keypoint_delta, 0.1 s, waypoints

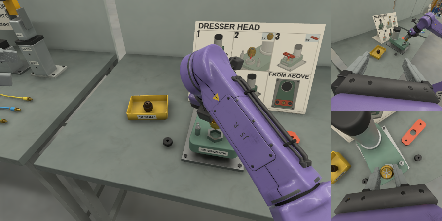R 109 389 395, 24 91 35, 81 1 -58, 37. L -376 220 421, 85 38 35, 36 5 -93, 94. Base. Camera 1391, -5 67 74, 100 7 0

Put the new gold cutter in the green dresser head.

R500516499508500495495499504 L499500500 B500500500
